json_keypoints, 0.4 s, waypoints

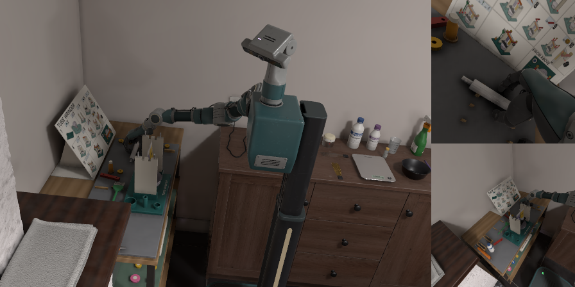R 599 -456 29, 0 0 -100, 100 0 0, 38, tips 15 20 125, 24 73 125, 6 73 125, -10 40 66, -22 39 59. Base. Camera 239 1293 1194, -1 -85 -52, -99 -5 10
{"arm": {"points": [599.0, -455.8, 149.2, 570.4, -455.8, 29.1, 628.2, -455.6, 29.3], "thumb": [14.8, 20.4, 124.6], "index": [23.9, 73.1, 125.4], "middle": [6.2, 73.3, 125.4], "ring": [-9.9, 39.9, 66.1], "little": [-21.6, 39.5, 59.4]}, "base": [0.0, 0.0, 0.000]}

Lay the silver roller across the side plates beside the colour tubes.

{"arm": {"points": [599.0, -455.8, 149.4, 577.5, -455.8, 29.3, 621.2, -455.7, 29.4], "thumb": [14.9, 28.6, 124.6], "index": [23.9, 65.7, 125.5], "middle": [6.2, 65.9, 125.4], "ring": [-9.9, 39.8, 66.1], "little": [-21.7, 39.6, 58.9]}, "base": [0.0, 0.1, 0.000]}
